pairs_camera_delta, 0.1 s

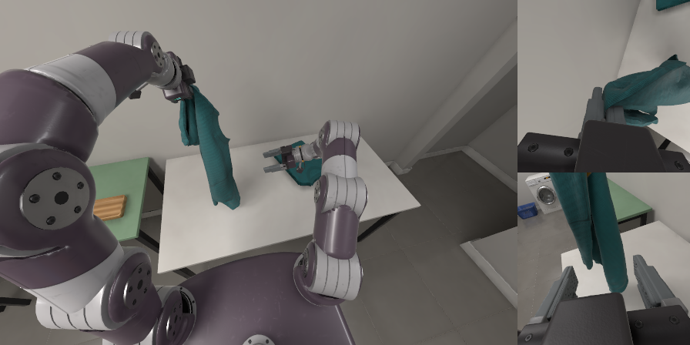R 34 -46 821, -94 22 26, -1 -79 62, 77. L -201 -239 535, 2 -18 98, 24 96 17, 7. Base. Camera 1860, 0 -61 -79

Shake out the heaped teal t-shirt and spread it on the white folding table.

R: position x=-27 y=-12 z=-6 rotation rx=-0.1 ry=-3.8 rz=-4.0 grip=-9 | L: position x=+0 y=+0 z=+0 grip=-2 | base forward=+0 left=+0 turn_left=+0.0
